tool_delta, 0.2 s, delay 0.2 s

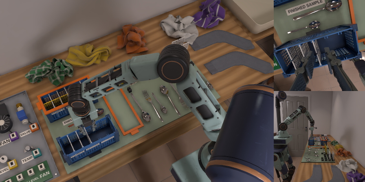R -182 1136 489, 0 100 0, 89 0 45, 28. Base. Camera 2134, 2 86 51, 100 -2 0

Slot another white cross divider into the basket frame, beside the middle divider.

R569587498500498532500 B500500500
